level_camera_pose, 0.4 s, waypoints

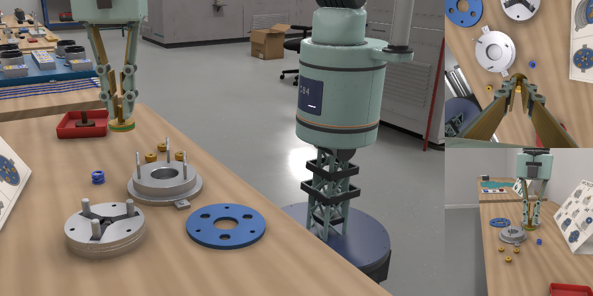R -201 238 819, -1 100 0, -100 -1 4, 13. Camera 1231, 0 37 93, 100 1 0
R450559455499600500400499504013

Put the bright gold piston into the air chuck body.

R471557437500600500400500504000
